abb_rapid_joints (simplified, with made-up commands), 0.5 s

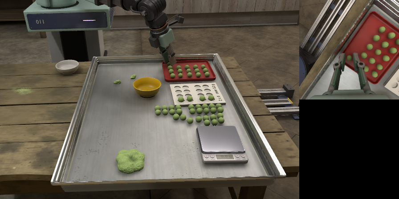R joints -47 84 40 34 21 -81 -83, 365 451 35, -21 29 -93, 80 60 0, 22. Torso joints 253. Camera 1375 340 494, -85 3 -53, 4 100 -2
MoveAbsJ [-46.7,84.0,39.6,33.9,20.9,-80.8,-83.3], v10, fine, tool0;
g_MoveTo 22.2;
Set_torso [253.5];

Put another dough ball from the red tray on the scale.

MoveAbsJ [-46.7,83.4,39.8,34.2,20.9,-80.3,-83.5], v20, fine, tool0;
g_MoveTo 14.2;
